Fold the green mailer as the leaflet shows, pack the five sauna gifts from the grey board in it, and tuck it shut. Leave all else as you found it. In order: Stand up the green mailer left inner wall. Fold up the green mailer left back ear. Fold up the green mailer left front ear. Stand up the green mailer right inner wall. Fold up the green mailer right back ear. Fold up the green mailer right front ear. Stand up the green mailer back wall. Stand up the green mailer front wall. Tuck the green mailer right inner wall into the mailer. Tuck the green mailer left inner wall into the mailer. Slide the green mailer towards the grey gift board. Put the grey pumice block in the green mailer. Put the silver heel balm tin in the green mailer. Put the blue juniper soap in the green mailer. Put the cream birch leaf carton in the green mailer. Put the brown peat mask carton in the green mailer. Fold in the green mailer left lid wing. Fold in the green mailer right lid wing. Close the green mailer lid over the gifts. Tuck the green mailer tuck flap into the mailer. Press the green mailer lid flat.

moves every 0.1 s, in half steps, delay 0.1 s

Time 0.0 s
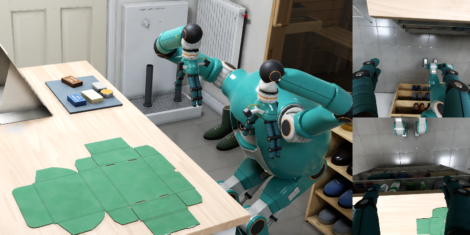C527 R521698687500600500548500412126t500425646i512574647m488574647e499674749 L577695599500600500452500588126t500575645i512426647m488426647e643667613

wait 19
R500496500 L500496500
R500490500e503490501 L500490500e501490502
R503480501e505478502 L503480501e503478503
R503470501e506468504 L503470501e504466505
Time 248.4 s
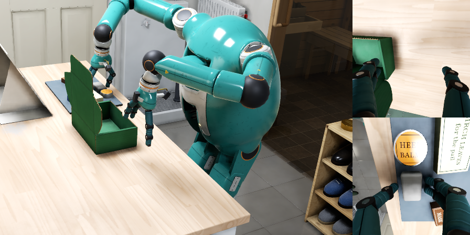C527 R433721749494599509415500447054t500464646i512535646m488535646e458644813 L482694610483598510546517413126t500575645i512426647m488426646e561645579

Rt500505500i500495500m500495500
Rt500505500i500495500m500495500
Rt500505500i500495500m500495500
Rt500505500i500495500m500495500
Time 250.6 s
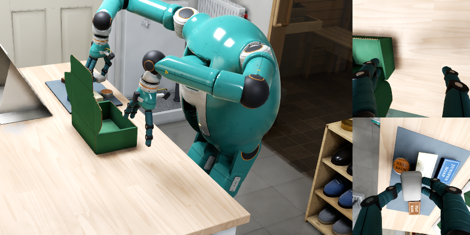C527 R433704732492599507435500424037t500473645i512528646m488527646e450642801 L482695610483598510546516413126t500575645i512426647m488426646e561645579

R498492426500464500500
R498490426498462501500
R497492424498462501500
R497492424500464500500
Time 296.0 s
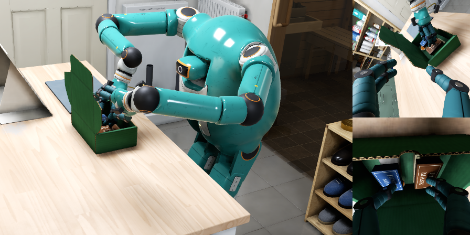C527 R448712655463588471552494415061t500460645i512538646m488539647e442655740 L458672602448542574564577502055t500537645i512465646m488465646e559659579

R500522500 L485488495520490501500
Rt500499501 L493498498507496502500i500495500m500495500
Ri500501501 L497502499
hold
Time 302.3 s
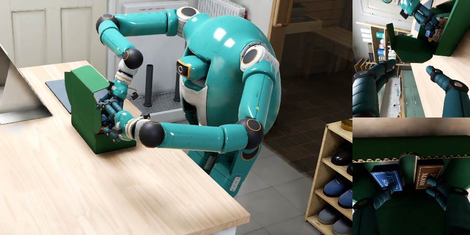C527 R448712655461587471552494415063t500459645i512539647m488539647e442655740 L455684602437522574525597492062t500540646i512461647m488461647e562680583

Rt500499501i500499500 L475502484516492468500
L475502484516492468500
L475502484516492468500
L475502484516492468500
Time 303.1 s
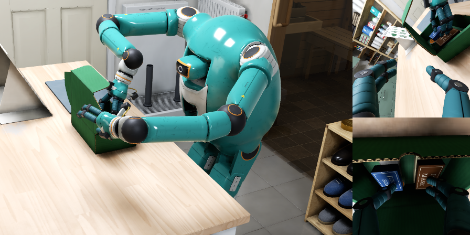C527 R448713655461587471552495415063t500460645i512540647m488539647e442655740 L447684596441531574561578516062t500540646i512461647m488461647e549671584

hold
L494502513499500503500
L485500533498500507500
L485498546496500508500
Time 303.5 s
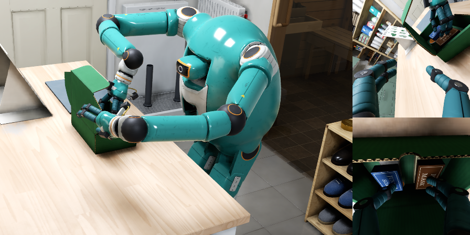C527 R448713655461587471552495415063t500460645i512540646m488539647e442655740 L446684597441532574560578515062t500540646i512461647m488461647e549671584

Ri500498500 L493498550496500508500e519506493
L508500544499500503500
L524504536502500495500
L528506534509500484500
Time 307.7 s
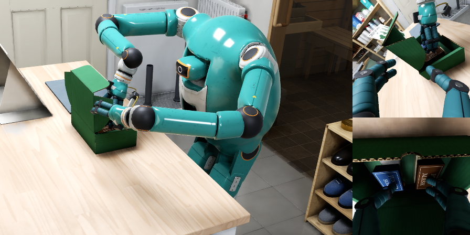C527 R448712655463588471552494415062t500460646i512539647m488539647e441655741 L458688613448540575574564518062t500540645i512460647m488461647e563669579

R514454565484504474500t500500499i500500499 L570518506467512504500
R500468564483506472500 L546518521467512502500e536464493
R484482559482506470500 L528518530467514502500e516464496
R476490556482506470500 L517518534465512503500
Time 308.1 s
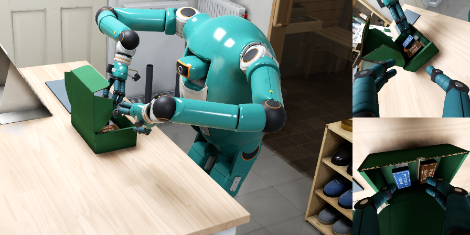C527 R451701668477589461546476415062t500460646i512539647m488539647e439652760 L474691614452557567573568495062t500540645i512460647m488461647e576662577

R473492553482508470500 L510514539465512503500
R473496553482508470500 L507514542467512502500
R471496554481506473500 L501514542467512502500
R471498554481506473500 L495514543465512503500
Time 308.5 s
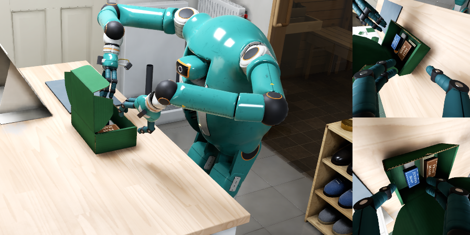C527 R446699679494586450534455418062t500460645i512539646m488539647e442654782 L477694622456572554570565470062t500540645i512460647m488461647e575656577

R470498550482506470500 L488510547465512503500
R467494544482506470500e529498560 L480508550465510503500
R462492536483508472500 L474510550465510503500
R457492527483508472500 L471508549465512503500
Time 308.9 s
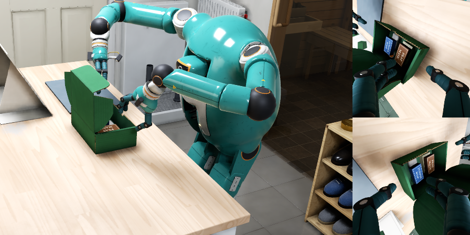C527 R439697690509578438519438424062t500460645i512539646m488539647e448654799 L474697632459583536565555448062t500540645i512460647m488461647e565653578

R452490516481506473500 L470508550467512502500
R449486506481506473500 L470508552467512504500
R446484499482508470500 L471508554465512504500
R442484494481508471500 L468508552465510503500
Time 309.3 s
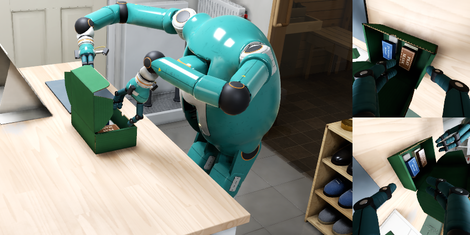C527 R429694694520566428500426433062t500460645i512539646m488539647e450658803 L467699642459590517559540430062t500540645i512460647m488461647e547652583

R440484493481506473500 L464512548465510503500
R440484493483506472500 L458518541465512504500
R441482490483508472500 L445530531465512504500
R442484488481508473500e484522457 L439542519469510503500
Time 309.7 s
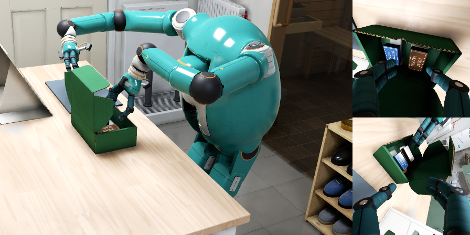C527 R416689692529550418480420444062t500460645i512539646m488539647e448666796 L459701652458590496552521417062t500540645i512460647m488461647e528650594

R435484482482508475500 L454548509479506501500e456510542
R433486474485506478500 L476548505490504502500
R442492466491504486500 L492538501496502501500
R459500464 L500530500
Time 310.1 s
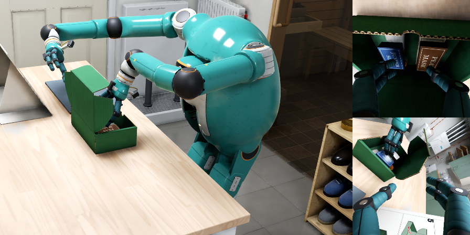C527 R402685688533533411462419456062t500460645i512539646m488539647e444670783 L449711654456588484547507412062t500540645i512460647m488461647e517653603

R476502477 L503526497
hold
hold
hold
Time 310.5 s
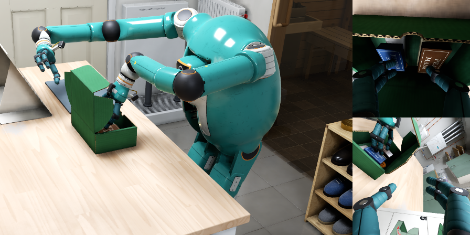C527 R397685683533530411459419457062t500460645i512539646m488539647e442670773 L448712655454587484546508412062t500540645i512461645m488461647e517654603

L503524497t500500501i500499502
hold
hold
R495498498
Li500499503
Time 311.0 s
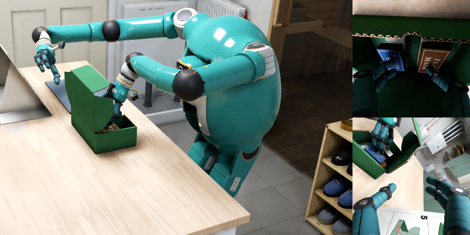C527 R397685683533531411459419457062t500460645i512539646m488539647e442670773 L448712655454588484546508412062t500540645i512461646m488461647e517654603

hold
hold
R513500482
R525500465499502498500 Li500498502
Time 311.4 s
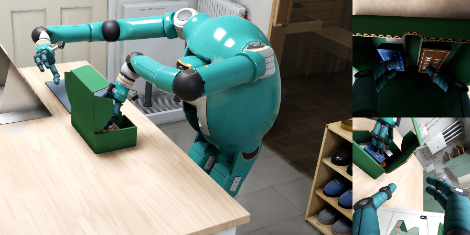C527 R397685683533531411459419457062t500460645i512539646m488539647e442670773 L448712655454588484546509412062t500540646i512462646m488461647e517654603

R535500463
R539498473500502500500e506502528
R542500493502502495500 Li500497502
R545502507507502489500
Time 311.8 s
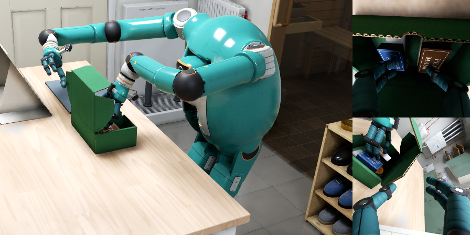C527 R406685676532531410458420458062t500460645i512539646m488539647e443671776 L448712655454588485546509412062t500540646i512462647m488461647e517654603

R542504504510502481500 Lt500501500
R538506492514500475500
R533508481517500470500
R532508471517500470500 Li500496502
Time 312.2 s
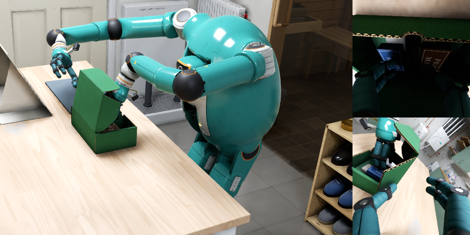C527 R413686677534533412448429453061t500461645i512539646m488539647e444671783 L448712655454588485546509412062t500540646i512462647m488461647e517654603

R531506463512498476500
R529502457508498486500t500498501
R524498455498500505500e496498484 Li500495502
R519494459486500520500e500502494
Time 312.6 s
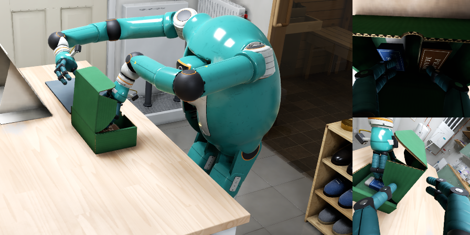C527 R421687669540536416438442446062t500460645i512539646m488539647e443670778 L448712655454588485546509412062t500540646i512462647m488461647e518654603

R510492469483500528500
R503494473482500530500
R500496478481500529500
R499496481481498529500t500501500
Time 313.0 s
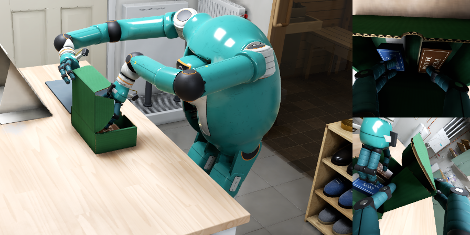C527 R423685663533532411453424455063t500459646i512539646m488539647e443671777 L448712655454587485546509412062t500540646i512461647m488461647e518654603

R498496484481498529500
R495496487482498526500 Li500495502
R495500498496500506500t500502500
R493504511511502483500 Li500494501
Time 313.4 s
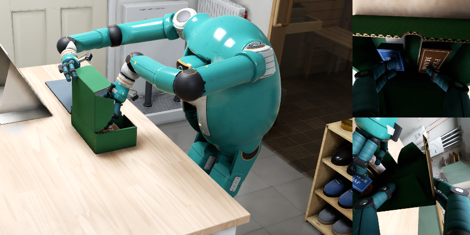C527 R423684660530527408469412464064t500458646i512539646m488539647e444676777 L448712655454587485546509412062t500540646i512461647m488461647e518654603

R492506518517502472500e493476505
R490510519518502470500t500503500i500500501e495476504
R490510519517502472500t500502499 Lt500501500
R489508523517502472500
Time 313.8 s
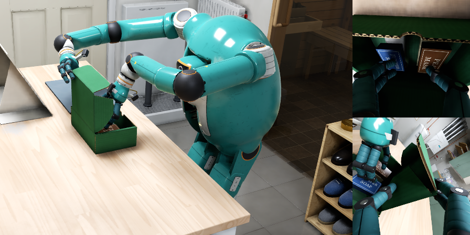C527 R422686664534532411452425455063t500460646i512540647m488539647e443672778 L448712655454587484546508412062t500540645i512460646m488461647e518654603

R481508539513502478500i500499500
R471504554510500486500t500501500
R468504557505500492500t500500501 Li500496502
R471504547502500495500t500499500 Lt500502500
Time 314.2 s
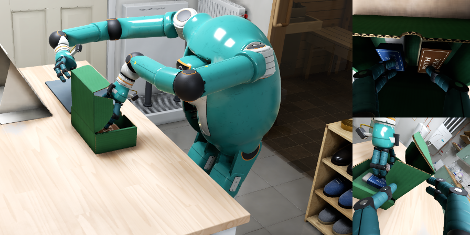C527 R418686673538535414442437449061t500461645i512539647m488539647e443670780 L448712655454587484546508412062t500540645i512460646m488461647e518654603

R483504528t500499500
R495502508501500497500
hold
Lt500501501
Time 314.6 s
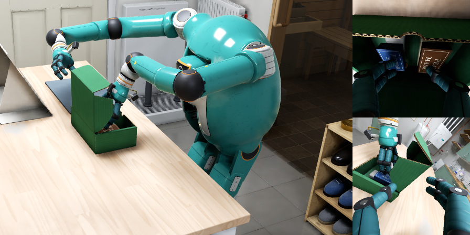C527 R415687679538535414440439448062t500460645i512539647m488539647e444670783 L448712655454587485546509412062t500540645i512461646m488461647e518654603

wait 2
R497504497
hold
R497504499 Li500496503
hold
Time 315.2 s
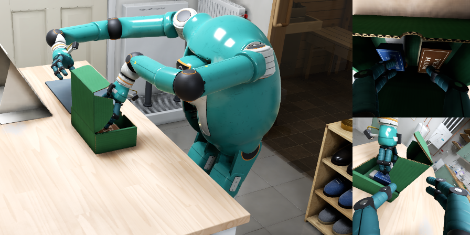C527 R415687679538535414440439448062t500460645i512539647m488539647e444670783 L448712655454587484546508412062t500540646i512461646m488461647e518654603

hold
Li500495502
R495500498503498501500t500505500i500495500m500495500 L501516497
R495498498504498500500 L501500497
R495496498507498502500t500505500i500495500m500495500e493480492 L518478496502498495500t500501500i500495501
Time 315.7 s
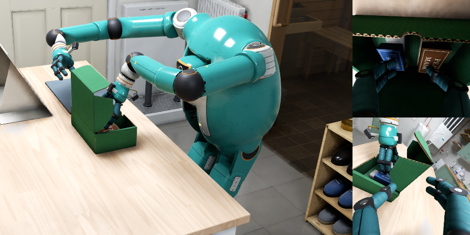C527 R415687678538535415441439448061t500461645i512538647m488538647e444670782 L449712655454588485546509412062t500540646i512461647m488461647e518654603

R496496500509498501500t500505500i500495500m500495500 L546454491514496497500t500500499
R499494498509498501500t500505500i500495500m500495500 L563446481523492498500i500502499
R500498496509498501500i500497499m500497499 L562460466528490496500t500499500i500504498
R496500495509496501500t500511498i500491498m500491499 L553476454532490494500
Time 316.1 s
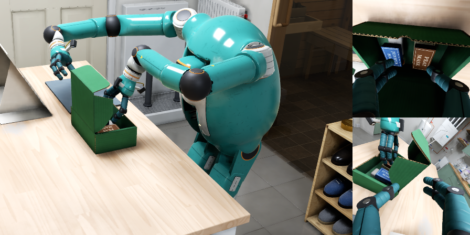C527 R414686678539540417442441444048t500467645i512532647m488532647e442666780 L457703653456590491549516414065t500541645i512457648m488461647e524650596

R494498496507496502500t500504499i500496499m500497499 L542486446534488494500
R497498497507498502500t500509498i500492499m500493499 L536492442534488494500
R499498498509498501500t500495501i500503501m500502501 L534494442535488496500
R497498497508498499500t500495501m500503501 L532496443535488496500
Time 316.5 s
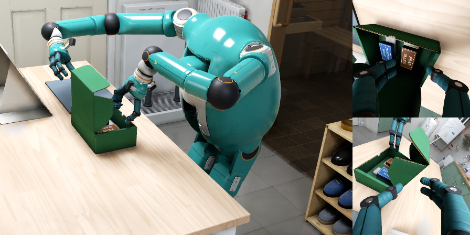C527 R413685677541546421444444439035t500474644i512526646m488527646e441663777 L467699642459591510557534425062t500540646i512461647m488461647e544651584

R497498497508498499500 L529496442535486496500
R497498497509496501500 L524494444535486496500e578496481
R497496497507496502500 L518494446532488494500
R497496497507498502500 L507490450532488494500
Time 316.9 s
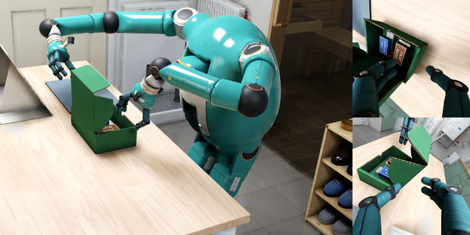C527 R413684677542551425445448434042t500470645i512529647m488529647e440660774 L474697630459586530565550442062t500540646i512461647m488461647e563651578

R497500497509498501500 L496490456535488496500
R497496497509498501500 L485486461535488496500
R497496497509498501500 L475484462533488496500
R497496497507498502500 L470482466533486496500
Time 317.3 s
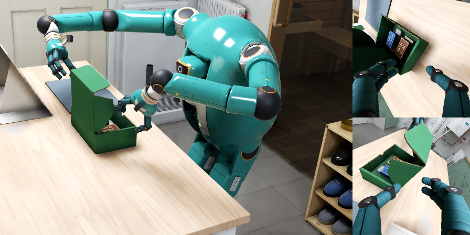C527 R412683676543555429447451430043t500470645i512529647m488529647e440658771 L474693621458578547571560463062t500540646i512461647m488461647e570653577

R499498496507496502500 L467482470533486496500
R499496496509496501500 L465482468533488496500
R500496494 L465482468533488496500
R501498491504498500500 L456484469531488497500
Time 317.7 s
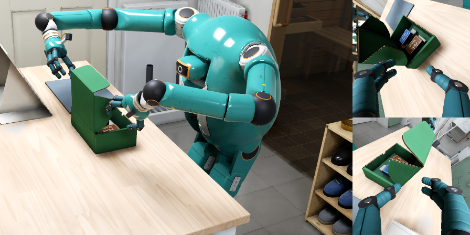C527 R412681676544560433449455426043t500470645i512529647m488529647e439655767 L466689613455565561575565486062t500540646i512461647m488461647e567658577

R504500492504498500500 L439486469526488496500
R505502492 L435490486520492497500e436510518
R505502492 L442498515e444502517
R506500493 L456500536
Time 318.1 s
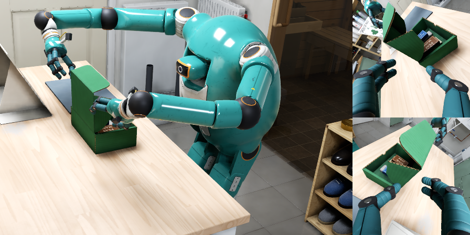C527 R413681674544562435450457425043t500470645i512529647m488529647e439654764 L455685608451552570577564505062t500540646i512461647m488461647e556662580

R504500494 L470502545
R502500495 L482500537
L492502518
hold
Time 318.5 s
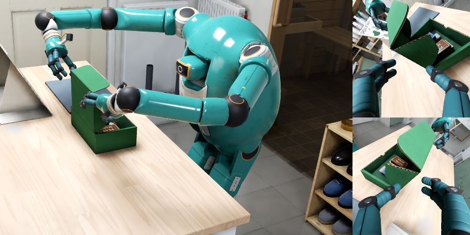C527 R414681673544562435450457425043t500470645i512529647m488529647e439654764 L447685616451552570577564506062t500540646i512461647m488461647e549663582

hold
hold
hold
R501500502
R503500501 L502500499
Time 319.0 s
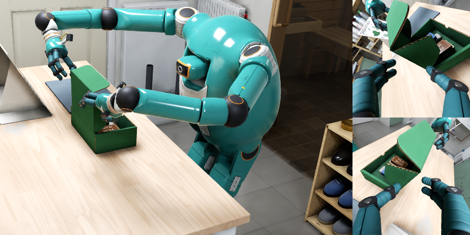C527 R414681673544562435450457425043t500470645i512529647m488529647e439654764 L447685616451552570577564506062t500540646i512461647m488461647e549663582

R503498501
hold
hold
L500500500
R502502499 L500500504
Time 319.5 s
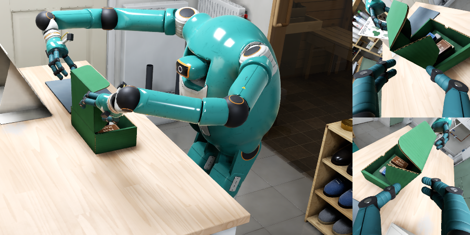C527 R414681673544562435450457425043t500470645i512529647m488529647e439654764 L447685616451552570577564506062t500540646i512461647m488461647e550663582

R510502492 L499498515
R518500485 L498498529498498501500
R523498483 L498498535
R524500485499498503500 L500498534498498505500
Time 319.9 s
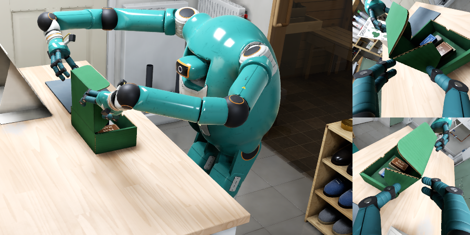C527 R417681671544562435450457425043t500470645i512529647m488529647e439654764 L447684621450553569576564506062t500540646i512461647m488461647e550663582

R527502498492498514500e503498537 L510502526492500514500
R531504510486500525500 L522506518488500524500
R533506520483500528500 L527506515485500529500e552504485
R533508520483500528500 L527508515485500529500e551504487
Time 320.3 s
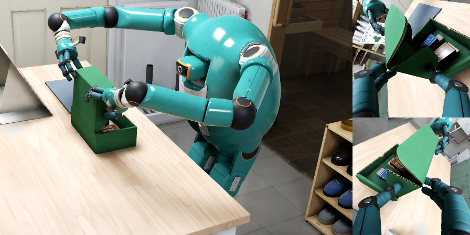C527 R423681671537562431457446428043t500469645i512530647m488529647e440654772 L449685626443551565568574501062t500540646i512461647m488461647e555664581

R532510516483500528500i500499500 L524510512485500529500e548508491
R530512517483498528500 L524514512483500530500t500500499i500501500
R530516517483498530500 L524514512484502532500
R529518515483498530500 L524516512486502531500
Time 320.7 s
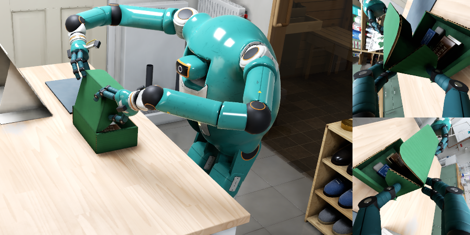C527 R428683674525560424469431435044t500469645i512531647m488529647e443656786 L454687628434546560552585492062t500540646i512460647m488461647e566665578

R529520515483500528500 L524518512485500529500i500502500
R526522514483500528500i500497499 L521518511483500530500t500500501
R524522512483500530500e519500540 L519520512483500530500
R521520511485500527500 L519520510485500527500
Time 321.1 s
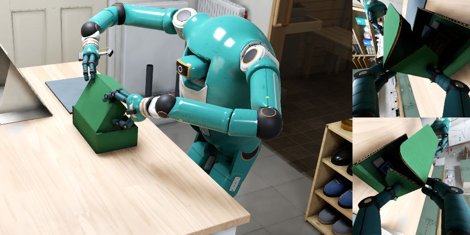C527 R435688678511553416489416446044t500469645i512531647m488529647e448658797 L459691631424535554528594480063t500540645i512460647m488461647e575669578

R514514508491500516500t500500501i500497500 L513514506491500516500i500503500
Ri500497500
R500500500
Rt500501500 Li500503500
R502502499 L500502500499500503500
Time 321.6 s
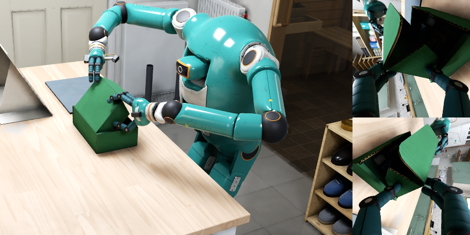C527 R437690679506549413498413451044t500469646i512530647m488529647e450657802 L461693632420530552519595474063t500540646i512460647m488461647e579672579

R508508504496500508500 L505508502495500508500
R514516510491500516500 L512514504491502516500
R518520513488502519500t500501499 L515516505490502519500t500500499
R518518513490502519500 L512518504490500519500i500503500
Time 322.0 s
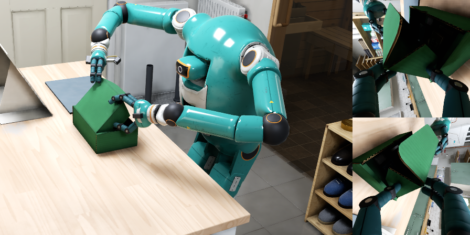C527 R438692680503546412503411454043t500469646i512530647m488529647e451657804 L462694633419527552513595470062t500540646i512460647m488461647e581675579

R512510508493500511500 L508516504494500513500
Rt500499500i500497499 L505518502498502505500
L503520501499502503500t500501501
Ri500499499 L501522502t500503501i500504499
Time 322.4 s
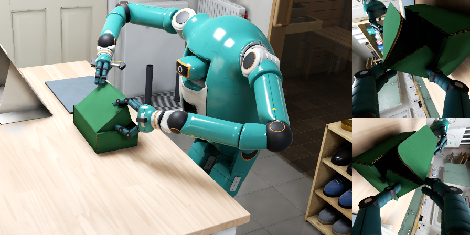C527 R441694682499542409511410458042t500470645i512529647m488529647e453657807 L464697633416522550504594466061t500539645i512461647m488461647e584681581

Ri500502500 L501518502t500506501
Ri500502501 Lt500510502i500506499
Rt500501500i500502501 L501514504501500497500t500512502
Lt500514502
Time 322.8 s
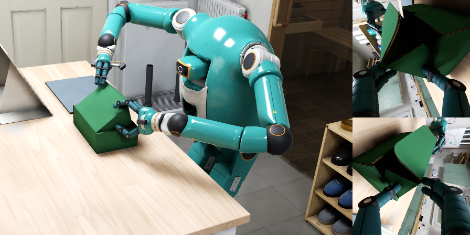C527 R441694682499542409511410458043t500469645i512528646m488529647e453658807 L464698633416521551502594465055t500532644i512459647m488461647e585683582

Lt500516501i500507499
Lt500517501
Lt500519501
R499498498 Lt500520501
Lt500521501i500506500
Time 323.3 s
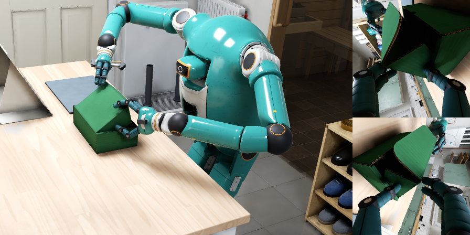C527 R441694682499542409510410458043t500469645i512529647m488529647e453658807 L464698633416521550502594465055t500533645i512461646m488461647e585683582

R499498498 Lt500522500
L499516503t500523500
Lt500524500
Rt500501500 Lt500525500
R500496506501502497500 Lt500526500
